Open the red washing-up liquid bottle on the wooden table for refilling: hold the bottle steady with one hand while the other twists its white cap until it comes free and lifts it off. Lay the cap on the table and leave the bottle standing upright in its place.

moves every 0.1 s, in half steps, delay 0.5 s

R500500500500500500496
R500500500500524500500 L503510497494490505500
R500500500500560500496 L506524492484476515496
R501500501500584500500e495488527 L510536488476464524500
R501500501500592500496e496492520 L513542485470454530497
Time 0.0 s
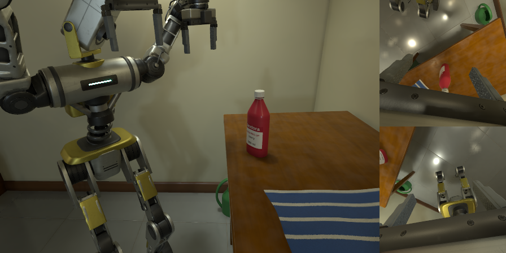C524 R468513402500600500422500437110e399475392 L509524465500600500578500563110e491490532

R500500500500592500500e497496508 L515544484470450533500e512562540
R500500500500592500495e500498503 L516544485470450533500e504562540
R500500500500592500500e500500500 L518544484470452533500e493556539
R500500500500592500496 L519544485470452533495e480546537
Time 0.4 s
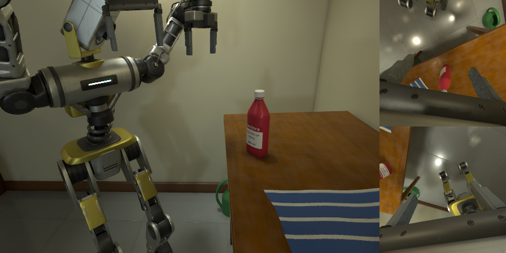C524 R468513402500600500408500462102e399474393 L510527464493599492569511571106e493492534

R499500499500592500500e500498503 L521542484472450534500e469532534
R500498500500592500496e500500494 L522540485472450534500e465522530
R500500500500592500500e500502492 L522542485472450534500e463516525
R500500500500592500496e499500499 L523542487473450536495e466516523
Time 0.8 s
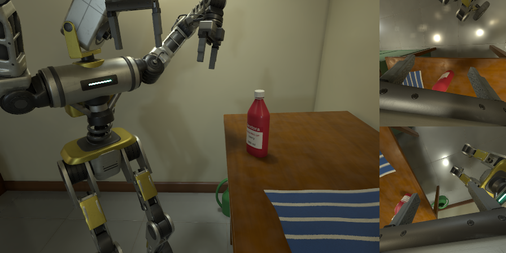C524 R468513402500600500404500529093e398473396 L513537461477591465533541585103e496505542

R500500500500592500500e499500499 L526538487471450537500e471516518
R500500500500592500496 L526538487473452536500
R500500500500590500500e500500503 L529538487473452536500
R500500500500590500496e500502494 L530538489474450537495
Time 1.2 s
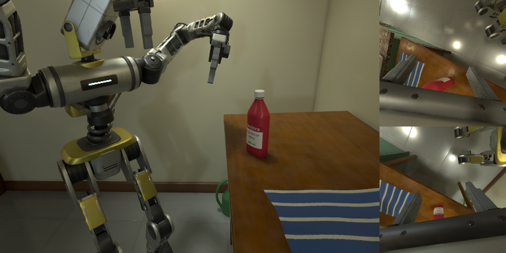C524 R468513402500600500444500583085e398473396 L517546457475573437489563577098e490512549

R501500499500592500500e502502493 L532536490477450537500
R500500500500592500495e500500500 L532536490477450537497
R499500501500592500500e500502500 L531538493477450537500
R500500500500592500496e500500503 L533538494477450537500
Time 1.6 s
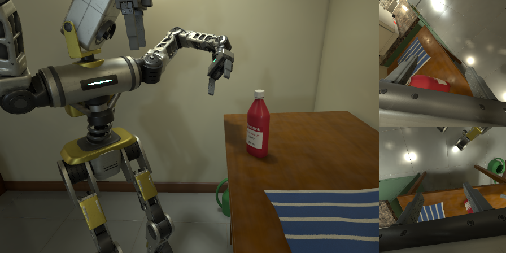C524 R468513402500600500509500600077e398473397 L523554454485552416447567552093e484516553

R501500499500592500500e500498503 L534540496478450539500
R500500500500592500496e500500500 L534542496480452540496
R499500501500592500500e500502497 L533540497481454539500
R500500500500592500496e500500500 L530538500483458537500
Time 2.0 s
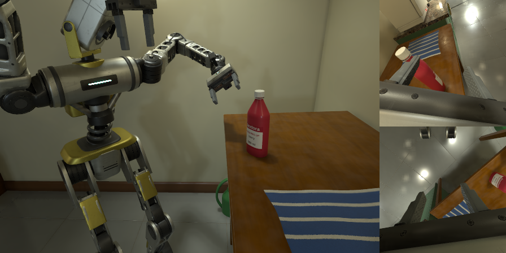C524 R468513402500600500569500572068e398473396 L530562452506534406417554514085e482522556

R500500500500592500500e501500499 L524534500487464533500
R500500500500592500500e501500501 L518530499490470528500
R500500500500570500500 L511522498493480520500
R500500500500532500500 L506510500497492508497
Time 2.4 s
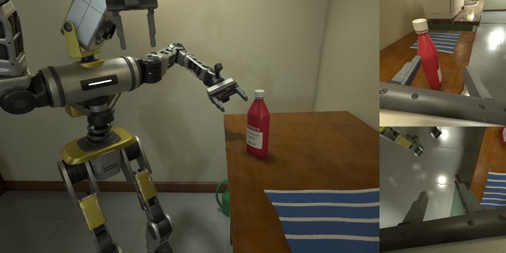C524 R468513402500600500599500512060e398473396 L537571451532524409407526474081e481533558

L501502501501498501497
hold
hold
hold
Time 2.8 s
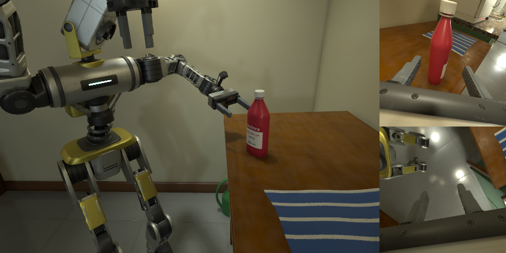C524 R468513402500600500586500448056e398473396 L542578451549525416413502450081e481547558

L515508478
L530518456500500500495
L539524442500500500500
L541526438500500500495
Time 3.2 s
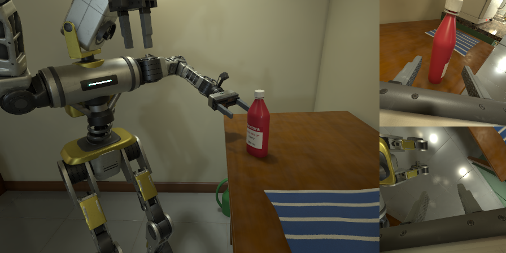C524 R468513402500600500582500442056e398473397 L542579451550526418415500448078e481548558

L537524442
L531522450500500500497e557514459
L524518461e557478464
L517512471e555452469
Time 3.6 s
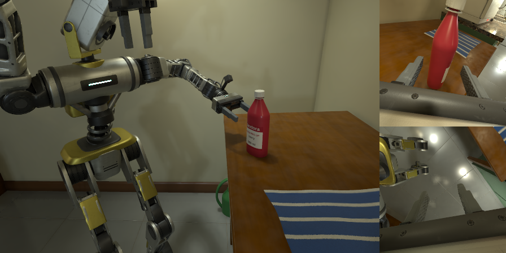C524 R468513402500600500582500442056e398473397 L546581445550526417414500448073e487552555

L508508482e536460480
hold
hold
R500500500 L499500501500500500494
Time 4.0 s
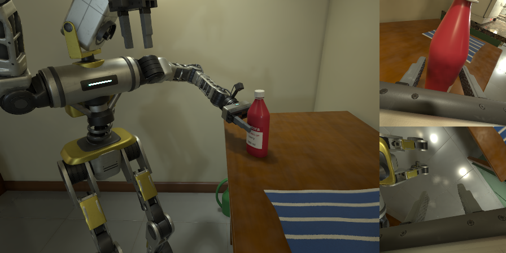C524 R468513402500600500582500442056e398473397 L554586433550526417414500448065e501558546

hold
L500500500500500500494
L500500500500500500494
L500500500500500500494
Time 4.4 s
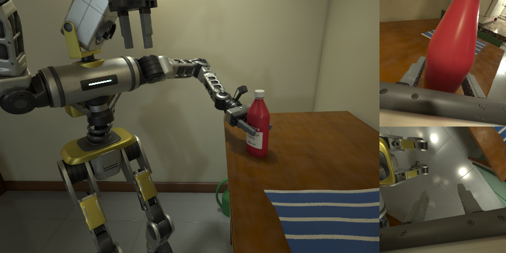C524 R468513402500600500582500442056e398472397 L555587430550526417414500448065e509551541

L500500500500500500494
hold
L500500500500500500494
hold
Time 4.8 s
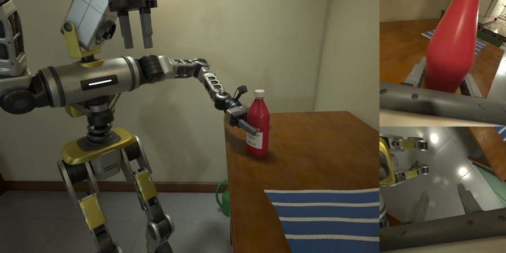C524 R468513402500600500582500442056e398472397 L555587430550526417414500448054e509551541

hold
L499486499
L499472499
L499466499
L500470500
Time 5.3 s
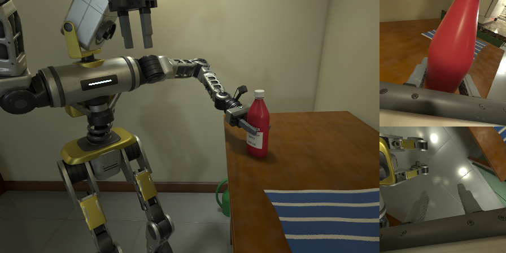C524 R468513402500600500582500442056e398472397 L555587430550526417414500448052e509551541

L501482501
L500492500
hold
hold
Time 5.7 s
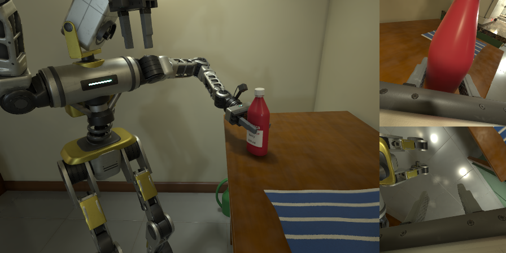C524 R469513402500600500582500442056e398473397 L555585430550526417414500448052e509550542

R517510492500506500500 L484498482500506500500e513486491
R536522483500514500500 L465498462500514500500e525480480
R554532476500518500500 L446500441500520500500e538478465
R562536473500522500500 L435500432500522500500e543476455
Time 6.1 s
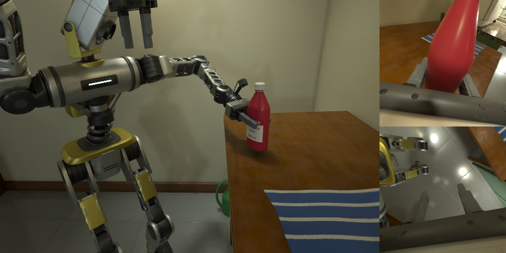C524 R468513402500600500582500442056e398472397 L555581430550526417414500448052e509548542

R564540472500524500500e564538490 L427500429500526500500
R561542472500526500500e562546482 L424500429500526500500
R555544474500528500500e557548488 L423500430500526500500e539490442
R552542477499528499500 L421500434500526500500
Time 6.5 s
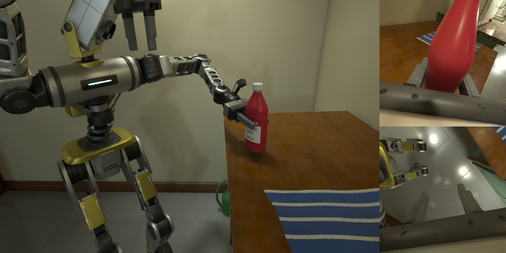C524 R472515400500600500579500438056e401474397 L552581426546526415412500453052e511546540

R546540482499528499500 L419498438500528500500
R539538483500528500500e537544496 L419496438499528499500
R530536486500526500500e529538493 L419498438500526500500
R523534490500524500500e517528495 L421498443500524500500
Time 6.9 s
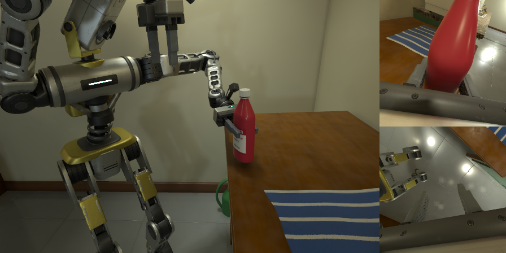C524 R485524394500600500567500426056e415482395 L537581411530526408405500469052e521541529

R514528495499522499500e510518493 L429498451500522500500
R509524495499520499500e503514489 L438500462500518500500
R506520497501516499500 L450498469500516500500
R501516499500514500500 L460498477500512500500
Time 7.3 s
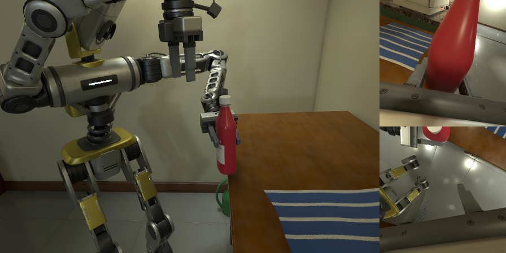C524 R496532390499600500550500413056e425492395 L520581397511526404401500489052e528540515

R500508500500508500500 L478498488
hold
L500498500
hold
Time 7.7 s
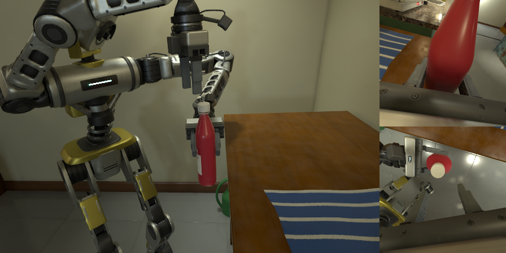C524 R499539388500600499535499406056e428497393 L504581386495526404400500505052e532540501

R499502501500500500493
R499514501
R499528501
R497536500500500500496
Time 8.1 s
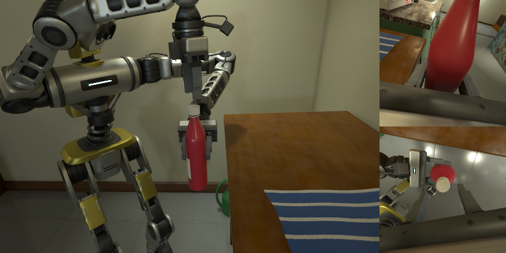C524 R500541388500600500528500404056e428497393 L499581382490526404401500510052e533540496

R497536500500500500493
R499530501
R500524500
R500514500
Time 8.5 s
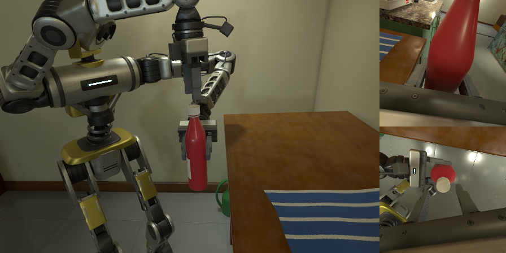C524 R499542388500600500528500404049e428497392 L499581382490526404401500510052e533540496

hold
hold
R500498500500500500493
hold
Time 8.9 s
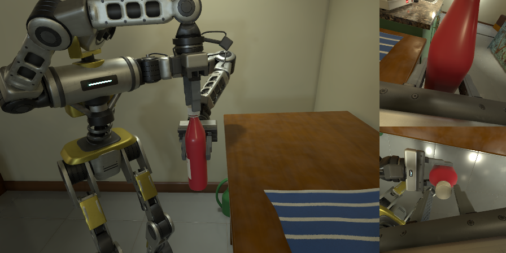C524 R499550388500600500528500404042e427497390 L499581382490526404401500510052e533540496

hold
R500500500500500500493
hold
R499500501500500500493
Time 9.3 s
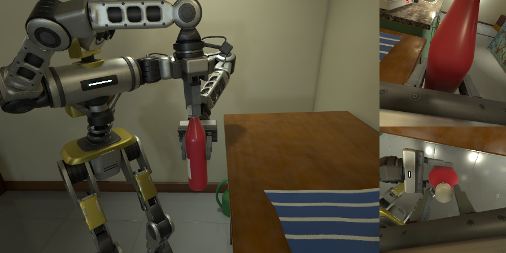C524 R499552388500600500528500404042e427497389 L499581382490526404401500510052e533540496

hold
hold
hold
L500498500
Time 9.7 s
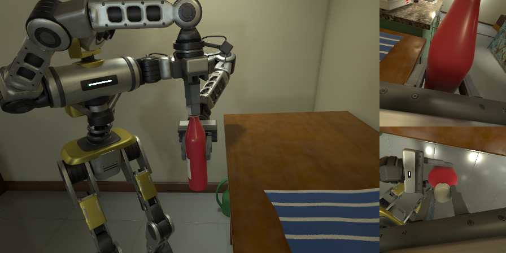C524 R499551388500600500528500404030e427498389 L499581382490526404401500510052e533540496

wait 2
R500500500500478500500 L500498500500502500500
R500500500500452500500
R500500500500422500500
R499500501500400500500
R499500501500392500500
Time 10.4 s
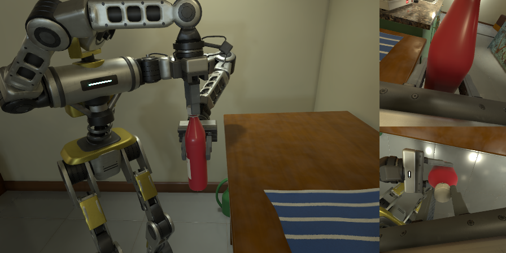C524 R499551388500600500528500404030e427497389 L499581382490526404401500510052e533540496

R500500500500392500500
R501500501500394500500
R501500501501394499500
R500500500503394500500
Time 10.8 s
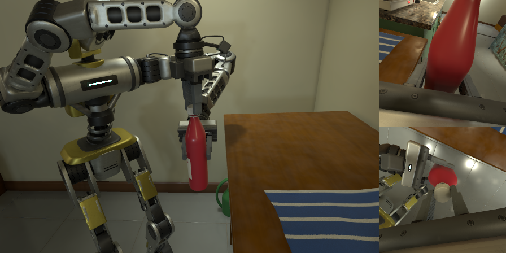C524 R499551388500600500548500412030e427498388 L499581382491526404400500509052e533540496

R499500501503394500500
R499500501501394499500e500504492
R500500503501392499500
R500500503503392500500
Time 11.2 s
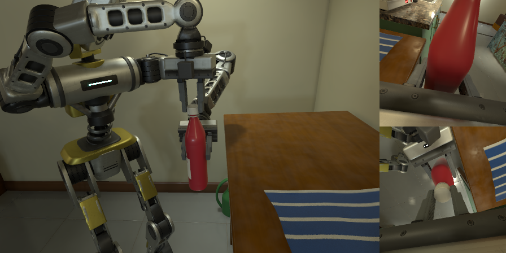C524 R499551388500600499598500481030e427501385 L499581383489526404401500511052e533540496

R499500501501394501500
R499500501503394500500
R499500501503394500500
R499500501501394501500
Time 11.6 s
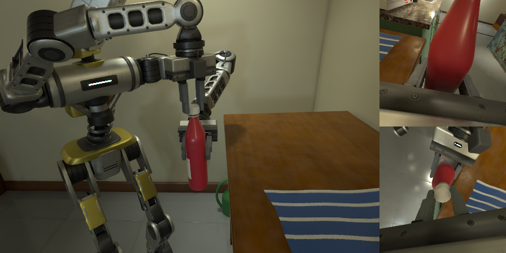C524 R499551388500600499583500556030e427503383 L499581383489526404401500511052e533540496

R499500501501394501500
R499500501501394501500
R499500501503394503500
R499500501503394503500
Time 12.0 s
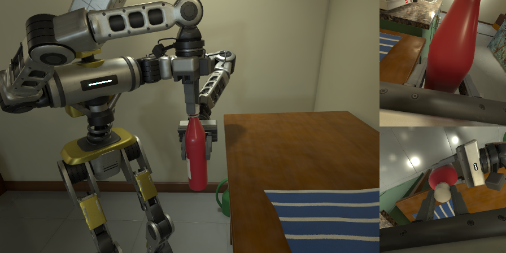C524 R499551388500600499518501598030e428505381 L499581383489526404401500511052e533540496

R499500501501394501500
R497498500501394501500
R497498500501394501500e503502500
R499496501501394501500
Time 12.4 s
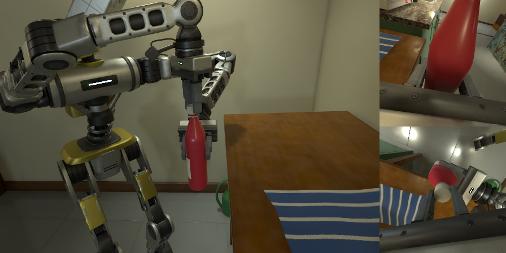C524 R499551388501600499452501588030e428508380 L499581383489526404401500511052e533540496

R499494501500392503500
R499494501500392503500
R500496500501394501500
R500496500500394500500
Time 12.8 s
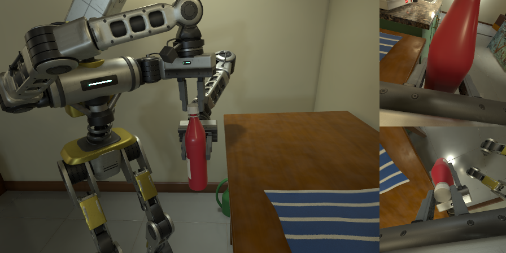C524 R499550388501600499402501518030e429510379 L499581382489526404401500511052e533540496

R500496500499402499500
R500498500500438500500
R500500500500476500500
hold
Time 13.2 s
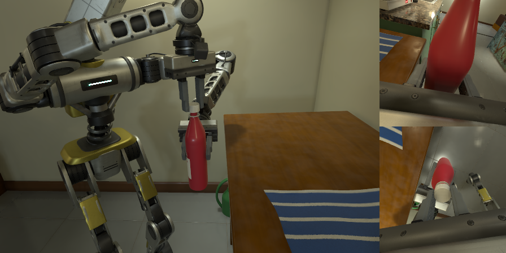C524 R499550388500600500418500443030e429511379 L499581382489526404401500511052e533540496

hold
R500488500
R500474500 L501498501500498500500
R499464501 L514498509500494500500
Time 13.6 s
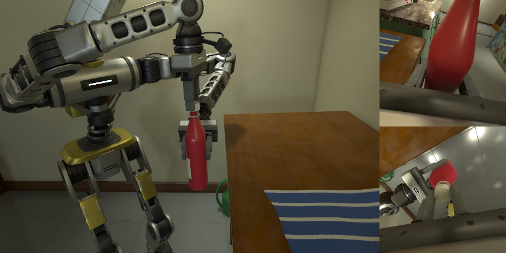C524 R499549388500600500469500405030e430512379 L499581382489526404401500511052e533540496

R501464499 L532498520500490500500
R520474487498502491500 L552500534500486500500
R541488474495506486500 L569500546500480500500
R563504459494508478500 L581500556500474500500
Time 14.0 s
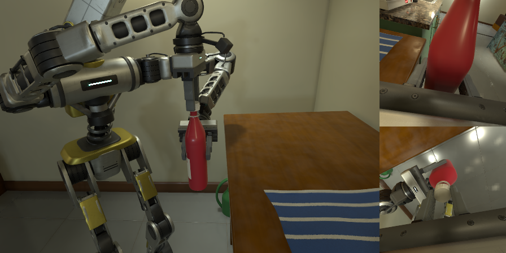C524 R499549388500600500471500404030e430512379 L499581382489526404401500511052e533540496

R577520451493508474500 L588500564500472500500
R579544450491508473500 L589500568500472500500
R573564452491508473500 L587498569499472499500
R564580458494508476500 L584498572499472499500
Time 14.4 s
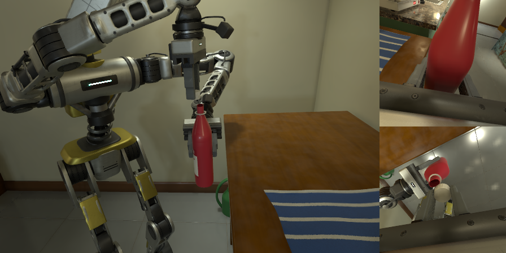C524 R501541387502600499471500404030e431509383 L505581386496526404400500504052e532540502

R556588463495506477500 L583500573500472500500
R544596474495506480500 L579500572499472501500
R532602479495506480500 L572500567500474500500
R525606486497504481500 L560508559500478500500
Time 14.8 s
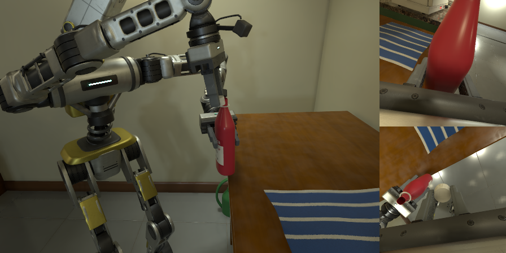C524 R515546378519598494465501406030e437514391 L524581400515526405401500484052e527541518

R517604489498504483500 L550516552500482500500e473508527
R513600494498504486500 L539518543500484500500e481510518
R509592495499504487500 L530518533500488500500
R504582499 L519518521500492500500
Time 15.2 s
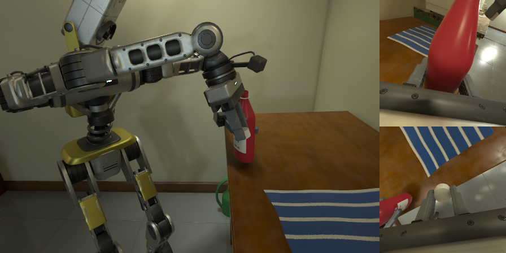C524 R527564370534593489461503408030e438524386 L541581415534526410407500464052e518542532

R501572499500500497500 L511516512
R500560500 L504508504
R500548500 L499502501
R500536500
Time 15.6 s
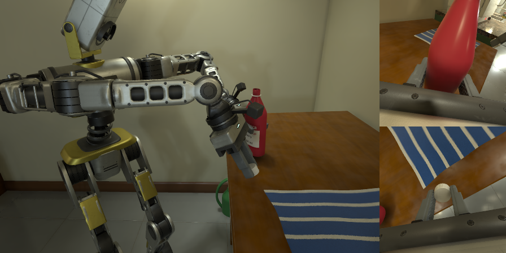C524 R532586367545588485458506409030e435535377 L553584427547526416413500451052e513543539

R500526500
R500514500 L500502500500500500500
hold
hold
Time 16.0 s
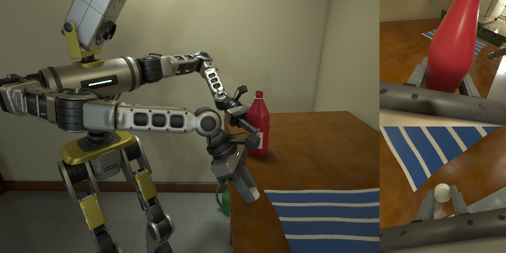C524 R532602367548587485458508410030e435544377 L555587430550526417414500448052e512544539

R500502500500500500517 L500504500500500500532
hold
R500500500
hold
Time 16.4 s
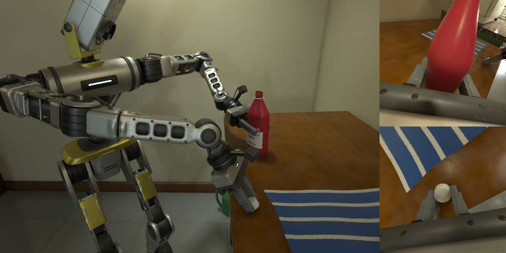C524 R532608367548587485458508410030e435547378 L555587430550526417414500448052e512544539

R500494500 L497496503
R497480500 L486490523
R493462501 L472484547
R491442502 L459474567
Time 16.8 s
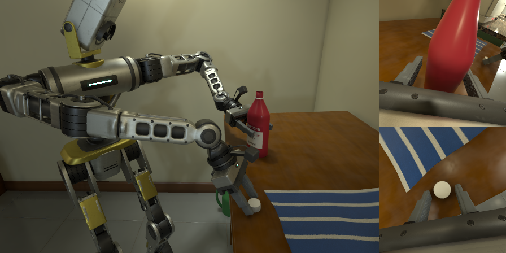C524 R532608367548587485458507409047e435547378 L555588430550526417414500448084e512544539

R490436504 L453470576
R490436504 L453472576
R490442504 L459474567
R491452502 L466478555
